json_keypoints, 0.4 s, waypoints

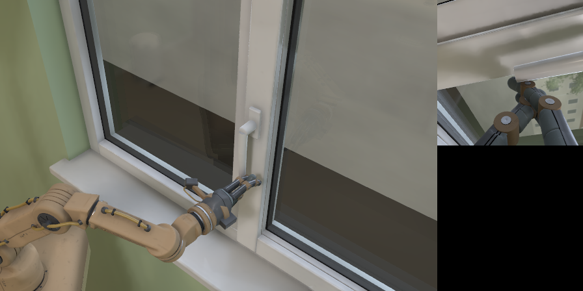R 596 0 1337, 79 61 -2, 12 -13 98, 0, tips 0 28 113, 10 4 125, -10 12 125. Camera 449 -662 1997, 9 77 -63, 99 -10 1
{"arm": {"points": [501.1, -73.5, 1339.6, 594.8, 1.1, 1327.6, 597.3, -1.5, 1347.3], "thumb": [0.0, 28.3, 113.3], "index": [9.7, 4.2, 125.4], "middle": [-9.7, 12.0, 125.4]}}

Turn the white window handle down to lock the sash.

{"arm": {"points": [443.4, -128.0, 1341.9, 535.2, -51.9, 1325.1, 538.7, -54.4, 1344.6], "thumb": [0.0, 28.9, 112.5], "index": [9.7, 7.9, 125.2], "middle": [-9.7, 11.3, 125.1]}}
